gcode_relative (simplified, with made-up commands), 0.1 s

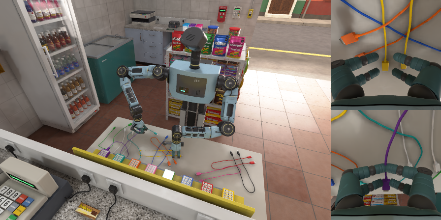R 282 -331 48, 0 0 -100, -4 -100 0, 0, tips 19 -4 106, 19 5 106, -19 13 107, -19 -13 107. L 357 -12 18, 0 0 -100, -95 -32 0, 25, tips 19 21 109, 19 -20 109, -19 -20 109, -19 20 109. Base. Camera 1124 197 1013, -75 -28 -61, -35 94 0

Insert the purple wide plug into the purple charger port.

T1 G91 G1 X12.6 Y3.6 Z7.6 A0.0 B0.0 C9.8 S0.2
T2 G91 G1 X0.0 Y0.0 Z0.0 A0.0 B0.0 C0.0 S24.8
